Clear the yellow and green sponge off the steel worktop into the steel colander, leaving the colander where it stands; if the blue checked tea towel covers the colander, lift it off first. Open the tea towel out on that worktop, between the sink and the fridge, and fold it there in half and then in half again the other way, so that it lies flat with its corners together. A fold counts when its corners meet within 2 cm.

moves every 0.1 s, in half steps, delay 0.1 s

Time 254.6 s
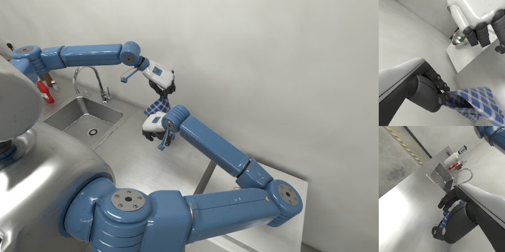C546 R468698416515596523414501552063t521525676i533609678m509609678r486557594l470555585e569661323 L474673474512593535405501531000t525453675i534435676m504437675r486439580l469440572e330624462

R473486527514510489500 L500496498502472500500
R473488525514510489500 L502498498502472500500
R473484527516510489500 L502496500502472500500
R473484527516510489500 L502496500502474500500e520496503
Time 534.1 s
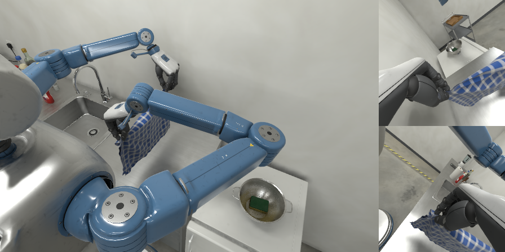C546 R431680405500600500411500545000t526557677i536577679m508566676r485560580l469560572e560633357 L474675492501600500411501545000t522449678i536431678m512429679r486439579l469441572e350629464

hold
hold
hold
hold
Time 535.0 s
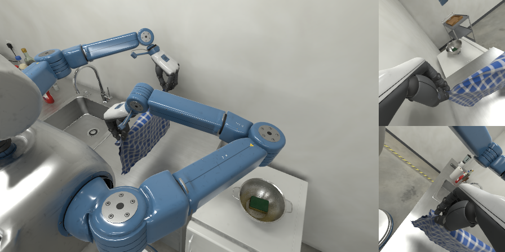C546 R431680405500600500411500545000t526557677i536577679m508566676r485560580l469560572e560633357 L474675492501600500411501545000t522449678i536431678m512429679r486439579l469441572e350629464

R557502467 L558502465e558500499
R574502458 L576500458e570500497
R584502454 L584502452e576500494
R584504452 L584502452e580500492
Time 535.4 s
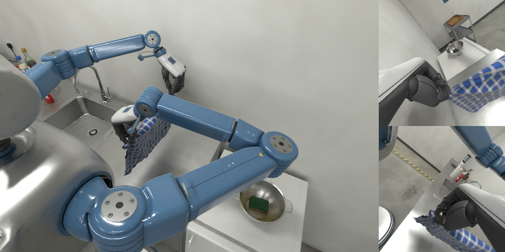C546 R442681400500600501411500545000t526557677i536577679m508566676r485560580l469560572e569633344 L485676487501600499411501545000t522449678i536431678m512429679r486439579l469441572e359628464

R582506454 L582504452e578504488
R582504456 L580502454e581502486
R580502458 L578502456e579504482
R580504456 L580502456e585500480
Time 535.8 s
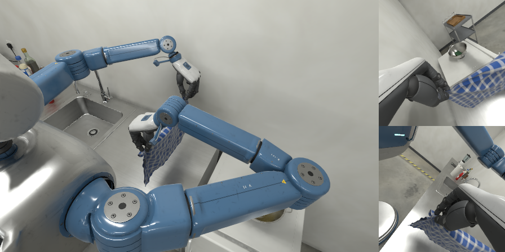C546 R460682390500600501411499545000t526557677i536577679m508566676r485560580l469560572e578632319 L504678477500600499411500545000t522449678i536431678m512429679r486439579l469441572e374628462

R582506456 L580504454e583502476
R582506456 L580504454e583504472
R580504456 L580504454e585504468
R578504458 L578504456e582504464
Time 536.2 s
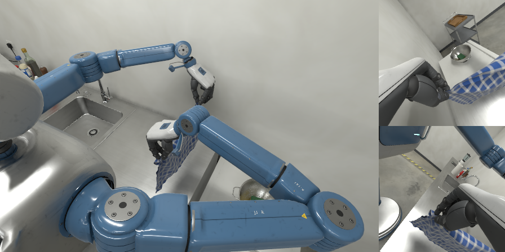C546 R478683381499600501411499545000t526557677i536577679m508566676r485560580l469560572e582629292 L522679468500600499411500545000t522449678i536431678m512429679r486439579l469441572e391627457

R572506463 L570504461e580500464
R565508467 L560506465e574500464
R557510469 L553508469
R553510471 L549510472
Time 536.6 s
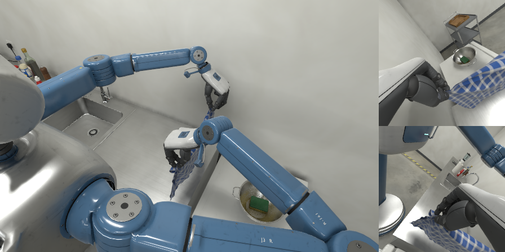C546 R495685373499600501411499545000t526557677i536577679m508566676r485560580l469560572e581626270 L538681460500600499411500545000t522449678i536431678m512429679r486439579l469441572e407627451

R551512472 L549514470e560496461
R551512472 L551512470e564484459
R551516472 L549512472e566494455
R547518472 L547514472e564506451
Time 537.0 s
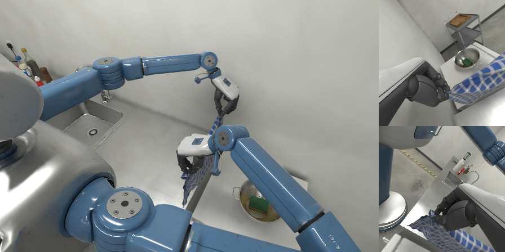C546 R506688367499600501411499545000t526557677i536577679m508566676r485560579l469560572e578623257 L550684454500600499411500545000t522449678i536431678m512429679r486439579l469441572e418625444

R535522480 L535520478
R521530487 L519530485
R508536496 L504536496
R498536500 L496536498
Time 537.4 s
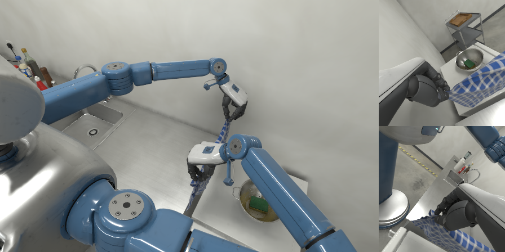C546 R515693362499600500411499545000t526557677i536577679m508566676r485560580l469560572e576621249 L559689449500600499411500545000t522449678i536431678m512429679r486439579l469441572e427627437

R494536500 L494536500
R496536498 L496536498
R498534498 L496534494
R498530498 L496528494
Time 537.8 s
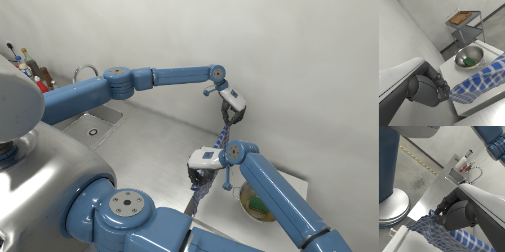C546 R515703363500600500411500545000t526557677i536577679m508566676r485560580l469560572e576623251 L559699449501600499411501545000t522449678i536431678m512429679r486439579l469441572e428634435

R496516498 L496514498
L494502498
hold
hold
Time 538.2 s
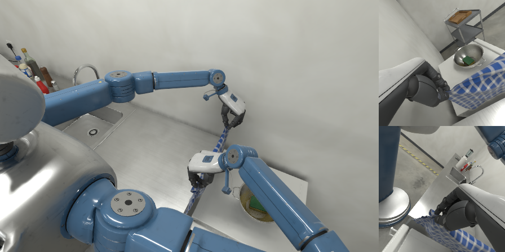C546 R516706362500600500411500545000t526557677i536577679m508566676r485560580l469560572e576624251 L559702449501600500411501545000t522449678i536431678m512429679r486439579l469441572e428635435

hold
R498498498
R498498500 L496496498
L494496498
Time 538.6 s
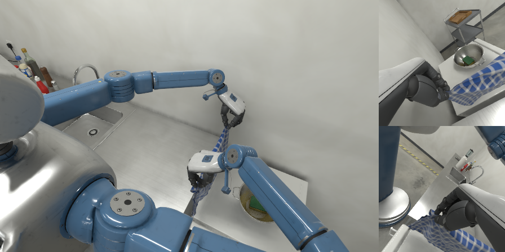C546 R515706362500600500411500545000t526557677i536577679m508566676r485560580l469560572e576624251 L559702449501600500411501545000t522449678i536431678m512429679r486439579l469441572e428635435

hold
hold
hold
hold
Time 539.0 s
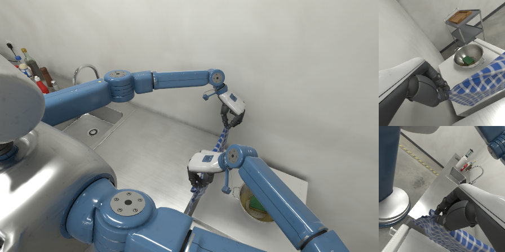C546 R515706363500600500411500545000t526557677i536577679m508566676r485560580l469560572e576624251 L559702449501600500411501545000t522449678i536431678m512429679r486439579l469441572e428635436

hold
hold
hold
hold
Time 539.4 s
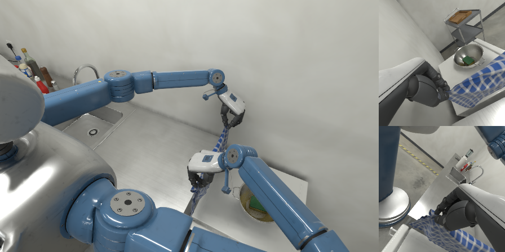C546 R515706363500600500411500545000t526557677i536577679m508566676r485560580l469560572e576624251 L559702449501600500411501545000t522449678i536431678m512429679r486439579l469441572e428635435

hold
hold
hold
hold
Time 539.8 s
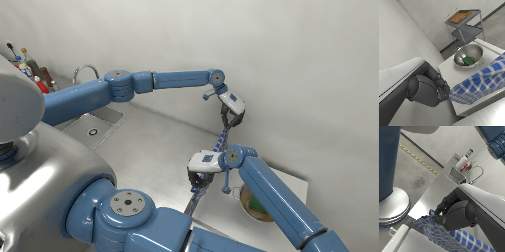C546 R515706363500600500411500545000t526557677i536577679m508566676r485560580l469560572e576624251 L559702449501600500411501545000t522449678i536431678m512429679r486439579l469441572e428635435

hold
hold
hold
hold
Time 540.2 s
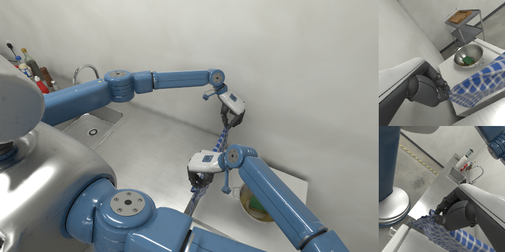C546 R515706363500600500411500545000t526557677i536577679m508566676r485560580l469560572e576624251 L559702449501600500411501545000t522449678i536431678m512429679r486439579l469441572e428635435

hold
hold
hold
R480500507 L478500507
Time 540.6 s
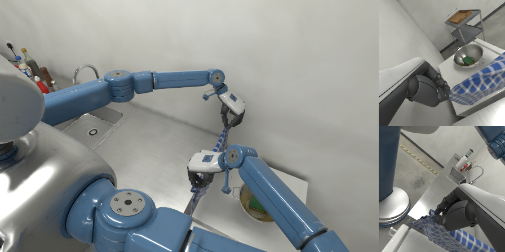C546 R515706363500600500411500545000t526557677i536577679m508566676r485560580l469560572e576624251 L559702449501600500411501545000t522449678i536431678m512429679r486439579l469441572e428635435

R465504516 L461504516e481504517
R451508522 L447508527e467506526
R445508525 L443508529e463510526
R445508525 L441510527e461516524
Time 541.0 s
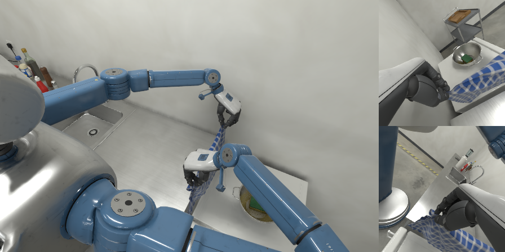C546 R508708366500600500411500545000t526557677i536577679m508566676r485560580l469560572e578628259 L552704453501600500411501545000t522449678i536431678m512429679r486439579l469441572e418636443

R447508525 L443508525e463512522
R445508525e511520558 L443506525e463508522
R441508525 L439506527e461510522
R437506527 L433504531e455510522
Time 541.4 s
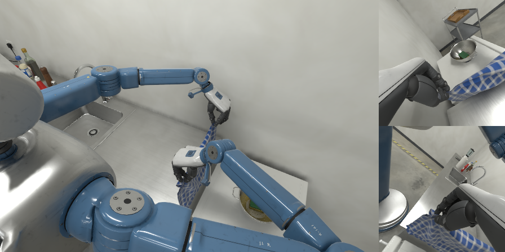C546 R499710371500600499411500545000t526557677i536577679m508566676r485560579l469560572e580631268 L541706458501600500411501545000t522449678i536431678m512429679r486439579l469441572e409637448

R433504531 L430504533e453508522
R433504531 L430506535
R433504531 L430508533
R433506529 L432508533
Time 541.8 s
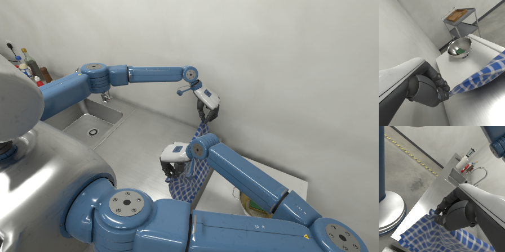C546 R484712379500600499411501545000t526557677i536577679m508566676r485560579l469560572e581639288 L526708466501600500411501545000t522449678i536431678m512429679r486439579l469441572e392639456

R433508529 L433512531e457512512
R435514529 L431518531498500498500e455518512
R435520529 L431524531496502496500e452524508
R435530529500500498500 L430534533494500492500e446538505
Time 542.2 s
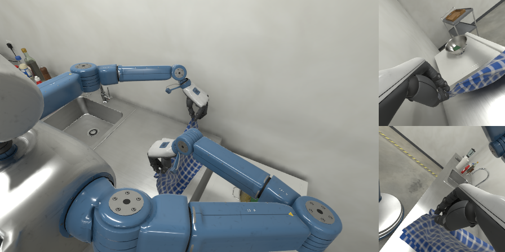C546 R472714385500600499411501545000t526557677i536577679m508566676r485560579l469560572e579645300 L514711472502600500411502545000t522449678i536431678m512429679r486439579l469441572e382641458

R435536531500500494500 L432542533494500490500e448544500
R435542531500500494500 L432546533494500490500
R437546529498500494500 L435546529494500490500
R441546527 L435548529494500490500
